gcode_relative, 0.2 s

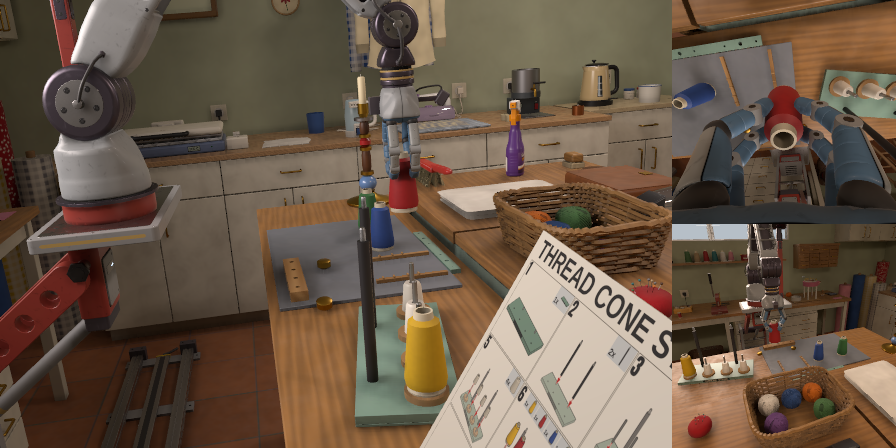R 748 -36 236, 1 1 -100, -8 -100 -1, 22, tips 19 -19 146, 18 19 147, -18 19 146, -18 -20 146. Base. Camera 500 -1141 458, 10 96 -27, 99 -13 -8

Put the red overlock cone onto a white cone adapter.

G91 G1 X-11.6 Y-54.4 Z-1.4 A-0.1 B0.2 C-0.5 S7.2
